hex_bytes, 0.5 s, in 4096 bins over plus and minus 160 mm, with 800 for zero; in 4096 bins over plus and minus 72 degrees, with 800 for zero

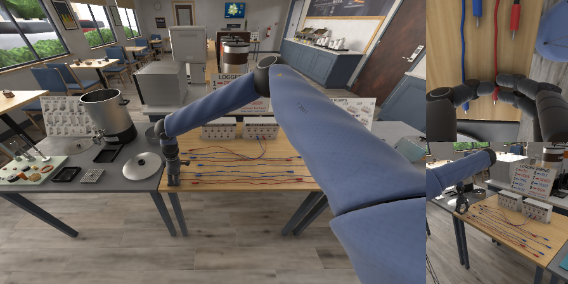R -206 705 507, -4 100 0, -1 0 -100, 3, tips 0 -15 159, 15 8 161, -15 12 160. Base. Camera 711, 0 64 77, 100 0 0

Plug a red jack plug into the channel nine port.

8247DB6FD800800800FFF8008247ED8007DB7E88007E67F6800800800
